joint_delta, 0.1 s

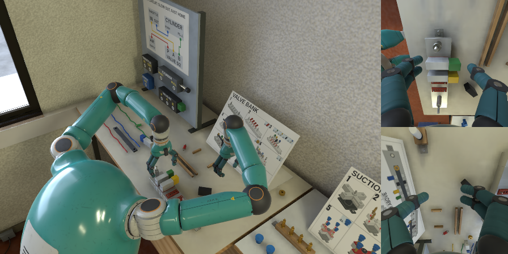R joints 111 75 -60 102 -77 103 69, 504 -242 127, 0 0 -100, -97 25 0, 59, tips 0 -38 137, 12 37 138, -12 38 138. L joints 131 45 -76 117 -71 86 85, 359 -9 98, 0 -1 -100, 96 -28 0, 89, tips 0 54 146, 12 -50 147, -12 -53 147. Torso joints 378. Base. Camera -301 -701 1048, 61 50 -61, 64 -77 1

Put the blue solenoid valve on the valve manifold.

R500499500500500500500500t500499499i500500499m500501501 L474574525507507534334502t500501500i500497500m500500500
